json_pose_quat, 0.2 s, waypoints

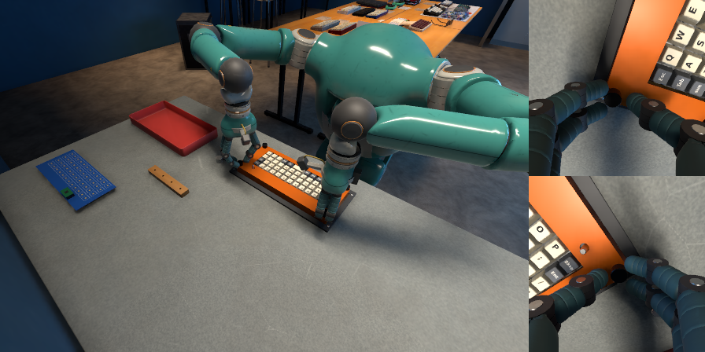R 514 -135 47, 0 -1 -100, 87 -49 1, 15, tips 0 -17 145, 12 15 146, -12 15 147. L 509 136 46, 0 0 -100, -96 -28 0, 16, tips 0 17 145, 12 -16 146, -12 -16 147. Base. Camera 887 257 501, -56 -46 -69, -64 76 1
{"right": {"position": [0.514, -0.135, 0.047], "rotation": [0.004, 0.864, 0.504, -0.001], "gripper": 0.015, "thumb": [0.000, -0.017, 0.145], "index": [0.012, 0.015, 0.146], "middle": [-0.012, 0.015, 0.147]}, "left": {"position": [0.509, 0.136, 0.046], "rotation": [0.001, 0.801, -0.598, -0.002], "gripper": 0.016, "thumb": [0.000, 0.017, 0.145], "index": [0.012, -0.016, 0.146], "middle": [-0.012, -0.016, 0.147]}, "base": [0.000, 0.000, 0.000]}

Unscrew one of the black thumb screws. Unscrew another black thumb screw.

{"right": {"position": [0.515, -0.133, 0.046], "rotation": [0.003, 0.999, 0.053, 0.001], "thumb": [0.000, -0.017, 0.146]}, "left": {"position": [0.510, 0.139, 0.045], "rotation": [0.001, 0.443, -0.896, -0.002], "index": [0.012, -0.016, 0.147], "middle": [-0.012, -0.015, 0.146]}}
